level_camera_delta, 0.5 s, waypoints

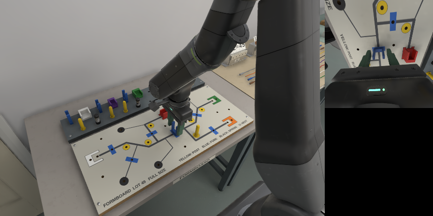R 56 557 483, 0 100 0, -55 0 84, 46. Base. Camera 591, 1 69 72, 100 -2 0

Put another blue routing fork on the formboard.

R475427522 B500500500
